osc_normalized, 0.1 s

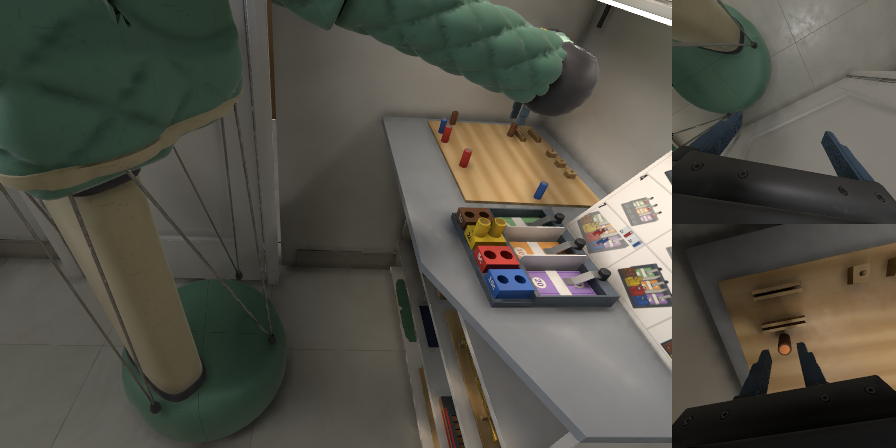R 918 -489 851, 0 0 -100, -73 -68 0, 36. L 14 352 656, 0 0 -100, 0 100 0, 110. Base. Camera -295 -707 1306, 61 44 -65, 63 -77 7

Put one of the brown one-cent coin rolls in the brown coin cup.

[-0.001, -0.003, -0.032, 0.000, 0.000, 0.000, 0.34, 0.000, 0.000, 0.000, 0.000, 0.000, 0.000, -1.00, 0.000, 0.000, 0.000]
